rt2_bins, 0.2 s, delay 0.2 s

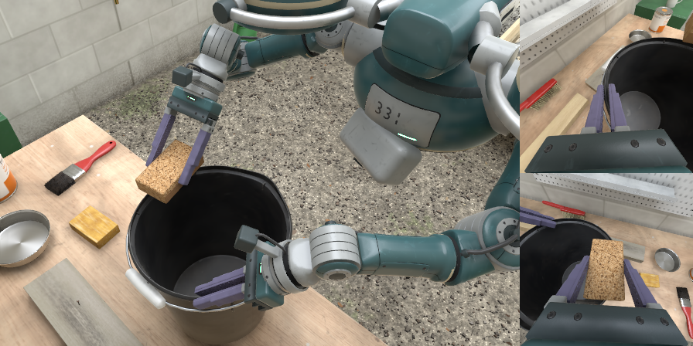R 422 -260 321, 72 12 -68, 17 -99 1, 61. L 529 -67 263, 47 -62 -63, -77 -64 5, 9. Camera 711 200 877, -51 -45 -73, -66 75 1

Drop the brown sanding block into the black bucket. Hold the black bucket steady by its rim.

0 133 152 105 127 131 138 91 128 128 128 128 128 128 255
